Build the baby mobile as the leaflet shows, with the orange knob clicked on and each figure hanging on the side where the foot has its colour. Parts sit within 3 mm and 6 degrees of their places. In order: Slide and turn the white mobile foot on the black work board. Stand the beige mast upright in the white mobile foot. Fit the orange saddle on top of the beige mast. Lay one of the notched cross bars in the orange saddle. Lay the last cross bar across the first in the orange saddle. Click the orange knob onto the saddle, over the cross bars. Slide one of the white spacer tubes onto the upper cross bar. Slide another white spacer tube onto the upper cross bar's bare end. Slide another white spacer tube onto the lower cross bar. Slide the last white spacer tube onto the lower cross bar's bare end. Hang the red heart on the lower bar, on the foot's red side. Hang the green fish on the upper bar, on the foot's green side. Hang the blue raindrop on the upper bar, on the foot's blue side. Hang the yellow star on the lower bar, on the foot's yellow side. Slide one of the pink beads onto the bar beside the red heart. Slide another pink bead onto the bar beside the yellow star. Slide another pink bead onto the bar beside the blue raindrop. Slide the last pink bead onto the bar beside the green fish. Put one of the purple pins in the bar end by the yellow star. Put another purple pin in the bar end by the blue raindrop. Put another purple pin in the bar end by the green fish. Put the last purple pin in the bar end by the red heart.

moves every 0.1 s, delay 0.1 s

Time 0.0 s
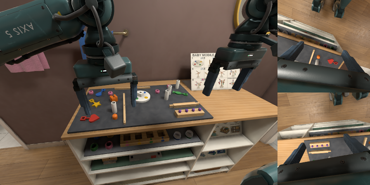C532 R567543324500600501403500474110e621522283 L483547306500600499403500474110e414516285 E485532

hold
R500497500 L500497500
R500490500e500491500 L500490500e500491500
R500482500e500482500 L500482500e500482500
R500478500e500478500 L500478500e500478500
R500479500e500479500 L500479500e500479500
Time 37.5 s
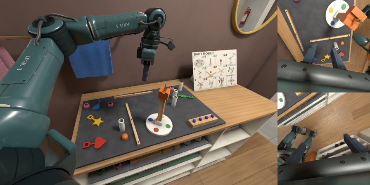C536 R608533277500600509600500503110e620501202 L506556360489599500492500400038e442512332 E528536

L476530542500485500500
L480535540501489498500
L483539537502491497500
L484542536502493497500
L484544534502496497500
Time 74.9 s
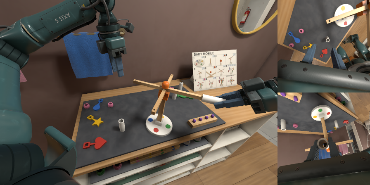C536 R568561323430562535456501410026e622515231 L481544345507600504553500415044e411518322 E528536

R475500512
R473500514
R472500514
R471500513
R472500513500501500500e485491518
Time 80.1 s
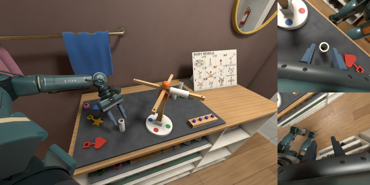C536 R608544278500600509600500503042e626513203 L480603334544580458431499427047e396542314 E528536

L504509495
hold
hold
hold
L500500501500500500460
L500500501500500500460
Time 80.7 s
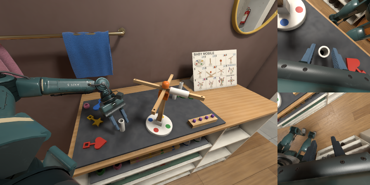C536 R608544278500600509600500503042e626513203 L482607332544580458432499427047e397543315 E528536

L500500500500500500460
L500500499500500500466
hold
L500500500
hold
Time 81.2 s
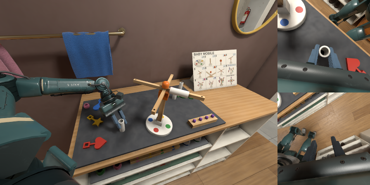C536 R608544278500600509600500503042e626513203 L482607332544580458432499427026e397543315 E528536

hold
L500489501
L501478501501497500500
R500500500 L500475503501491501500
L500477505502485503500
L499476508503479505500
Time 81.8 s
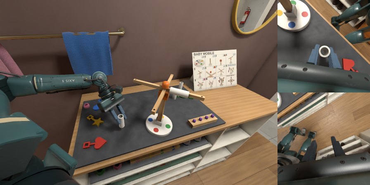C536 R608544278500600509600500503042e626513203 L482598333546581464439500421026e395542313 E528536

L499475510504473507500
L498475511504470508500
L497476512503469509500
L496477513502468510500
L495479512500468511500
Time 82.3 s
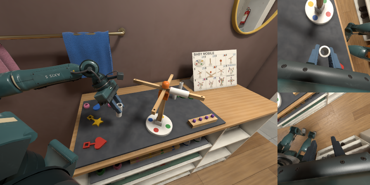C536 R608544278500600509600500503042e626513203 L481585339544590494488500401026e390540307 E528536

L494482512499469512500
L494484511497469512500e514488515
L494486510496469512500e517484517
Re499497499 L494487510495469513500
L494489510493470512500
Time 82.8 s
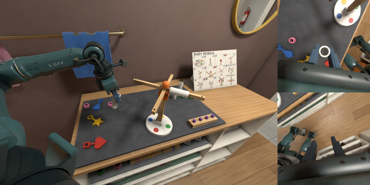C536 R608544278500600509600500503042e626513203 L478575345520597510545500411026e395535313 E528536

L494490509491470511500
L495492508489470510500
L496493507489470509500
L496495506488470508500
L497496506486471507500
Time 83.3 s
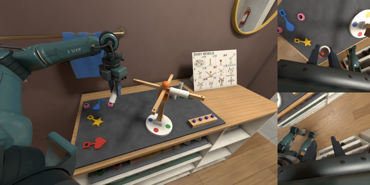C536 R608544278500600509600500503042e625512203 L475571349498600495587499450026e406528322 E528536

L499497506485471505500
L500497506485471504500
L500498506485471502500e509498505
L501499506485472500500e505500503
L503498506485471498500e502503502
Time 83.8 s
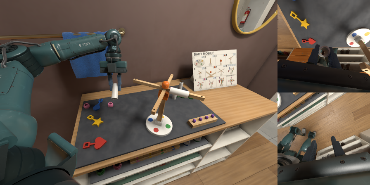C536 R608544278500600509600500503042e625512203 L474569352500595468600500499026e414527326 E528536

L504499506485471496500
L505500507486472494500
L507500508486471493500
L508500508487471492500
L508500508489471490500
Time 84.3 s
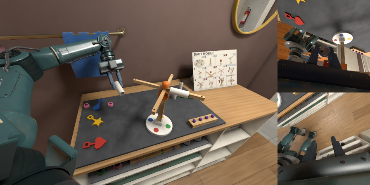C536 R608544278500600509600500503042e625512203 L478568357535579450582500557026e412530326 E528536

L508500508490472489500
L507499508491474489500
L506499507494478491500
L505499505497485494500
L503500503499492497500
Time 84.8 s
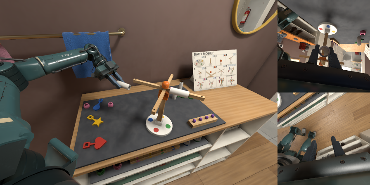C536 R608544278500600509600500503042e625512203 L482568361569562463547500588026e402536319 E528536

hold
L500500500
hold
L500498500
L502492501499501500500
L505485502
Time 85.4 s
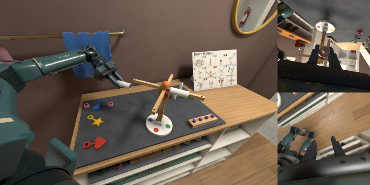C536 R608544278500600509600500503042e625512203 L482567361572561466543500590026e400537318 E528536

L507482502
L506483502500501499500
L507489500
L509496497
L509499496e502495501
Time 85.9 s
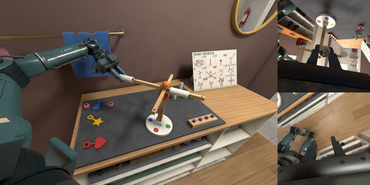C536 R608544278500600509600500503042e625512203 L486559362572560464545500589026e403535320 E528536

L507500497
L504500498
hold
hold
hold
L510500495
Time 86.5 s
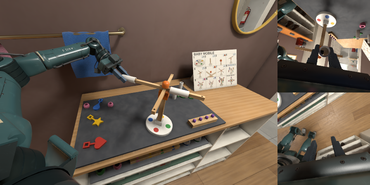C536 R608544278500600509600500503042e625512203 L488559361572560464545500590026e404533320 E528536

L520500490
L526500488
L527499487
L528499487
L529500486
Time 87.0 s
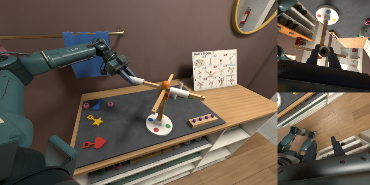C536 R608544278500600509600500503042e625512203 L497559356572560464545500589026e406533322 E528536

L528500486
L526500487
L519500491
L513500494
hold
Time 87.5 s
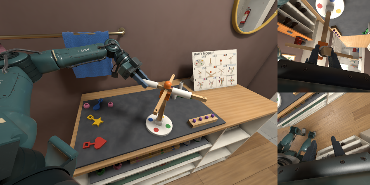C536 R608544278500600509600500503042e625512203 L513559349572560464545500590026e411531326 E528536

L502499499
hold
hold
L500499499
L500498499
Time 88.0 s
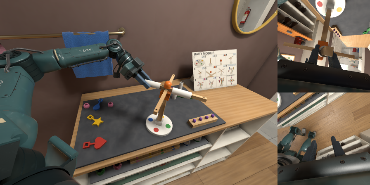C536 R608544278500600509600500503042e625512203 L514559348571560464545501590026e412531326 E528536

hold
L501500500
hold
L501501499
hold
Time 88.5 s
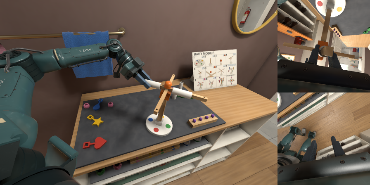C536 R608544278500600509600500503042e625512203 L515559348571560464545500590026e412531326 E528536

L500500498
hold
L501499500
hold
hold
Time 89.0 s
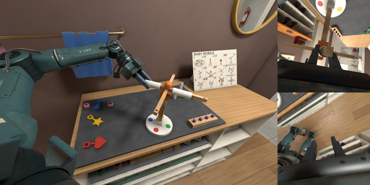C536 R608544278500600509600500503042e625512203 L515559347571560464544500590026e412531326 E528536

hold
L500500500500499499516
hold
L500500499500500500500
hold
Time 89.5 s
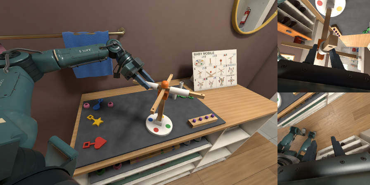C536 R608544278500600509600500503042e625512203 L515559347572560465544500590041e412531326 E528536

L500500500
hold
hold
hold
L491493504
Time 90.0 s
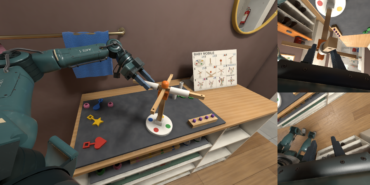C536 R608544278500600509600500503042e625512203 L515559347572560465544500590042e412531326 E528536

L482485509
L479482510500501501500
L481484508501503503500
L484486506504508507500
L485487504507513512500e516481506
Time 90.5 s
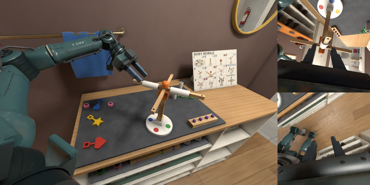C536 R608544278500600509600500503042e625512203 L506552351568563463547500588042e410530325 E528536

L483487502511518516500
L480486501514523517500
L480487499515526516500
L482488498516527515500
L484491497517528512500
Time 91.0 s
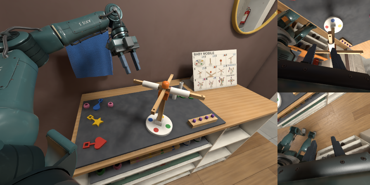C536 R608544278500600509600500503042e625512203 L496545352532587461578499563042e420519328 E528536

L485492497517530510500
L487494497516530507500e504486496
L489495497515530505500e498485492
L489496496514531502500e493488492
L490498496513532500500e489490490
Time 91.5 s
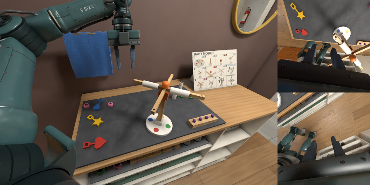C536 R608544278500600509600500503042e625512203 L488541350502598483600500510042e424511326 E528536

L491500496512533499500e487495491
L492500495510534498500
L493501495508533497500
L494503495506533497500
L494504495504533497500
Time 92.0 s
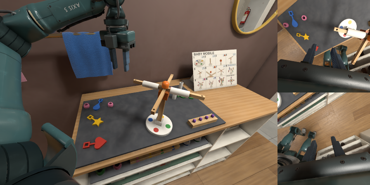C536 R608544278500600509600500503042e625512203 L484541348501600502586500449042e417511322 E528536

L494504495503531497500
L495504496502525498500
L497503497501519499500
L499502498500510499500
hold
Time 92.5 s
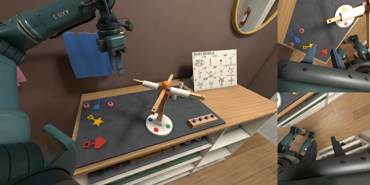C536 R608544278500600509600500503042e625512203 L481543345507600505553500415042e411516321 E528536

L500500500
hold
B500500501
B500498505
B501495513
B503491522
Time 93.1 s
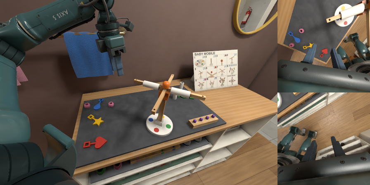C536 R608544278500600509600500503042e625512203 L481543345508600504552500415042e411516321 E528536

B505487532
B506484540
B506481549
B507479555
B508476562
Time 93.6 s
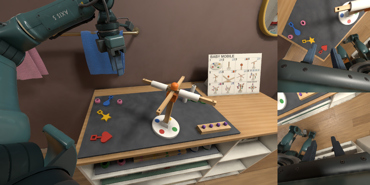C536 R608544278500600509600500503042e624512201 L481543345508600504553500415042e411516323 E528536

B510474568
B510473571
B511471575
B511470578
B511470579
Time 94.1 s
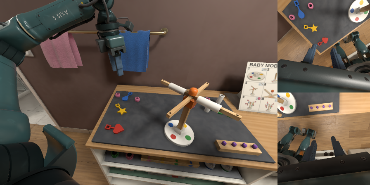C536 R608544278500600509600500503042e623512200 L481543345508600505553500415042e411516324 E528536

B512469580
B512470578
B511471577
B510472575
B510473569
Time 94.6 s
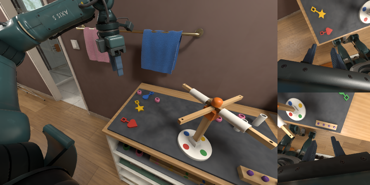C536 R608544278500600509600500503042e625512203 L481543345508600505553500415042e410516321 E528536

B509475565
B508478558
B507481551
B506483544
B504486535
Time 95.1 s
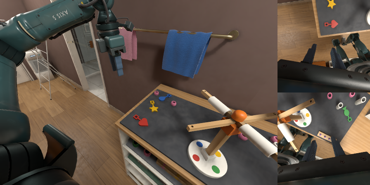C536 R608544278500600509600500503042e624512201 L481543345508600505553500415042e411516322 E528536

B503489527
B502493518
B501497509
hold
hold
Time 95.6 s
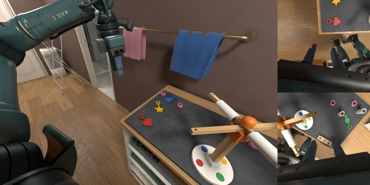C536 R608544278500600509600500503042e625512203 L481543345508600504553500415042e410516321 E528536

hold
hold
E496501
E477503
E446507
E413511
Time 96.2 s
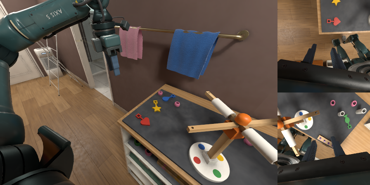C536 R606544283499600509600500508042e627512210 L475543344507600505557500418042e406516316 E525536

E388514
E377515
E383514
E406511
E441507
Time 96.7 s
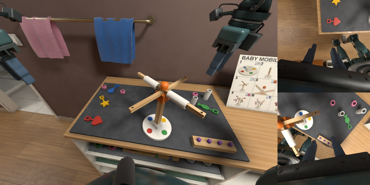C540 R557542334494600507578500563042e616511284 L415541311503600508593500464042e373515249 E491540

hold
hold
hold
hold
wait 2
R502510505502503502500
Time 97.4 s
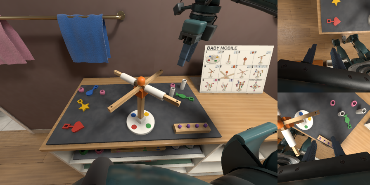C541 R541542341493600506568500573042e606510301 L404541297502600509598500478042e372514230 E483541

R505522511505506505504
R508534517507509507500
R509542521509512509500
R511546523511514509500
R512547525513514509500
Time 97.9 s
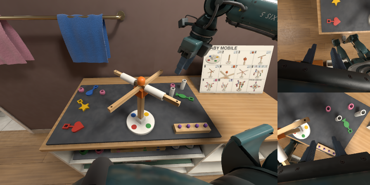C541 R544556348485597518577500564046e613520298 L404541297502600509598500478042e372514229 E483541

R512548525513514508500
R512548525513514508500
R512546525514514507500
R512543523513513506500
R510534518511510504500
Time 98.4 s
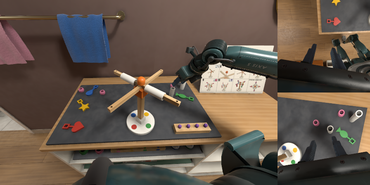C541 R551582362480587545591500541046e621534290 L404541297502600509598500478042e372514230 E483541

R507523513508507503500
R504512507504504502500
hold
hold
hold
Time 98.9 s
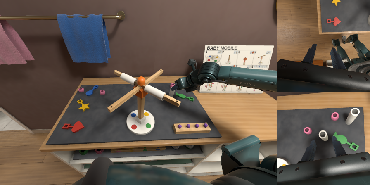C541 R554593368481580557595500530046e622537289 L404541297502600509598500478042e372514230 E483541

R497509506501500499500e494493508
R495518512e491496516
R495518514e490502516
R496519512
R496516512
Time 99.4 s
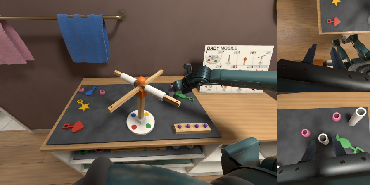C541 R553600373482580558595499530046e619536294 L404541297502600509598500478042e372514229 E483541

R497514510
R498508506
hold
R500500500
hold
R500500500500500500460
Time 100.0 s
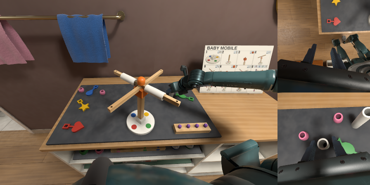C541 R551605376482580558595499530046e616536299 L404541297502600509598500478042e372514230 E483541

R500500500500500500460
R500500500500500500460
R500500500500500500465
hold
hold
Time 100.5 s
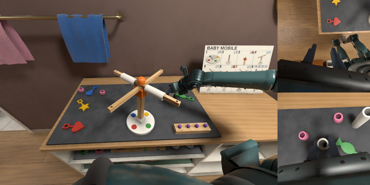C541 R551605376482580558595499530026e616536299 L404541297502600509598500478042e372514230 E483541

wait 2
R500490500
R500480500499501499500
R501477498495504498500
R502478497490507498500
R502477495484510497500
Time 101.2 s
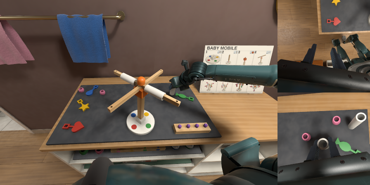C541 R552598376485581556596499528026e616535298 L404541297502600509598500478042e372514230 E483541

R502474494479513496500e482479518
R500474492476516496500
R498474492474517497500
R495477492473517499500
R492479493473517501500
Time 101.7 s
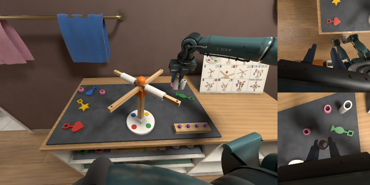C541 R552583372500599517600500499026e606525308 L404541297502600509598500478042e372514230 E483541

R490482494473517503500
R489484494474517505500
R488487495474517506500
R487488495475517508500
R486489495475517510500
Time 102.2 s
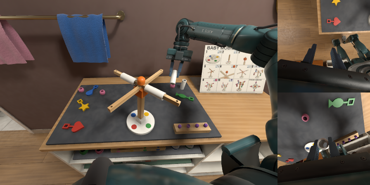C541 R546574368488594468594500466026e589522319 L404541297502600509598500478042e372514230 E483541

R487490495476516511500
R487490495477516513500
R488490495480515513500
R492492495485511511500
R495494496489508508500e501505501
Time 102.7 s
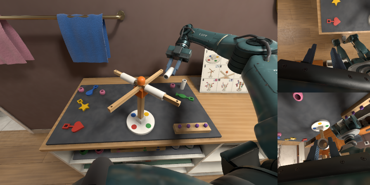C541 R539568365456568441580500440026e580530325 L404541297502600509598500478042e372514230 E483541

R497497498494505504500
hold
hold
R496491500
R492482500501500500500
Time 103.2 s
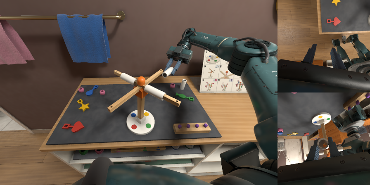C541 R537567365449561439576500435026e581532324 L404541297502600509598500478042e372514230 E483541

R491483497
R492490494e504491498
R493495493
R493499493
R496500495
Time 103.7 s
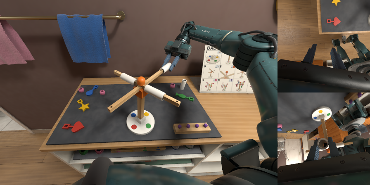C541 R533561362449561440576500435026e582527324 L404541297502600509598500478042e372514230 E483541

hold
hold
hold
R492500492
R485500484
R482500479
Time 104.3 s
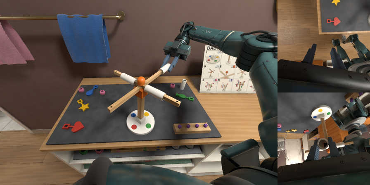C541 R531561360449561440576500435026e584527322 L404541297502600509598500478042e372514229 E483541

R481500477
R480500476
R480500476
R481500477
R482500478
